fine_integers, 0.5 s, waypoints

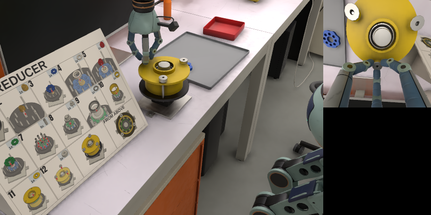R 522 176 142, 0 0 -100, 38 93 0, 18, tips 0 -17 147, 15 9 147, -15 8 146. Base. Camera -4 918 657, 42 -67 -61, -85 -53 0
52237,17645,14189,6013,30830,-17,1809,0,-1703,14659,1483,925,14682,-1475,767,14626,0,0,0

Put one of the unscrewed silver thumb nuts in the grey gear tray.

52143,17670,14369,-11179,29325,-39,393,0,-386,14040,-159,-350,13667,199,314,13756,-35,36,1
